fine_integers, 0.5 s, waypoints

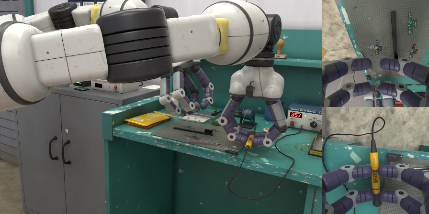R 897 -474 26, 1 0 -100, -61 79 0, 9, tips 29 -18 210, 29 17 210, -29 19 209, -29 -15 210. L 795 -312 89, 17 -41 -90, 92 38 0, 15, tips 29 21 211, 29 -20 210, -29 -21 210, -29 20 210. Camera 240 -1140 354, 45 86 -24, 89 -46 2
89723,-47397,2570,-10069,29688,24,891,2948,-1768,20979,2948,1683,20958,-2948,1927,20858,-2948,-1523,21001,79499,-31195,8878,15223,22803,-3530,1536,2948,2070,21050,2948,-2025,21041,-2948,-2115,21043,-2948,2044,21043

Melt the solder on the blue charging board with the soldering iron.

89123,-47265,5969,-13704,28635,-709,0,2948,-815,20475,2948,112,20151,-2948,401,20141,-2948,41,20111,79518,-31207,8812,15224,22805,-3529,1602,2948,2054,20968,2948,-2120,21055,-2948,-2144,21060,-2948,2115,21059
